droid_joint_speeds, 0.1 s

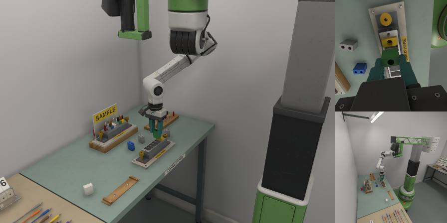R joints 80 79 -134 124 -127 62 -32, 541 -93 918, 0 0 -100, -100 2 0, 33. Torso joints 605. Base. Camera -170 939 1614, 48 -77 -43, -85 -53 -1

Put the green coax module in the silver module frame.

[0.01, -0.03, -0.05, -0.04, -0.05, -0.03, 0.00, 0.70, 0.000, 0.000, 0.000, 0.00]
